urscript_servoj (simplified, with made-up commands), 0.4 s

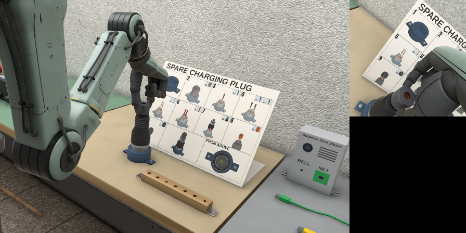R joints -5 1 133 -9 -98 10, 521 24 177, 0 0 -100, 99 -16 0, 24, tips 16 26 148, 25 84 150, 8 54 84, -13 51 74. Torso joints 687. Camera -284 -412 504, 86 36 -36, 42 -90 12
servoj([-0.0793, 0.0191, 2.3229, -0.1495, -1.7084, 0.1727])
rq_move(202)
set_thumb([0.016, 0.026, 0.148])
set_index([0.025, 0.084, 0.150])
set_middle([0.008, 0.054, 0.084])
set_ring([-0.013, 0.051, 0.074])
set_torso([0.687])

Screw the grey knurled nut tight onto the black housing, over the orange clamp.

rq_move(244)
set_thumb([0.000, 0.039, 0.148])
set_index([0.040, 0.071, 0.149])
set_middle([0.008, 0.054, 0.083])
set_ring([-0.013, 0.051, 0.073])
